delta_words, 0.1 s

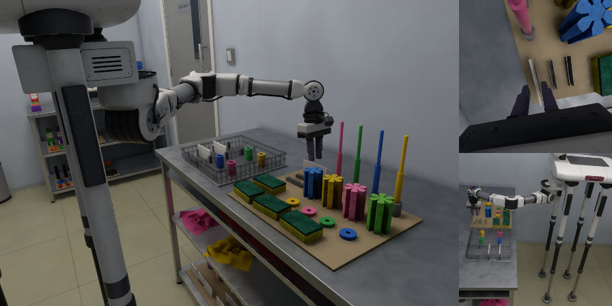R 276 384 1006, 6 99 -9, -86 0 -52, 24. Base. Camera 471, -2 33 94, 100 5 0

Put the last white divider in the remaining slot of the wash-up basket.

R down 10 tipright 1
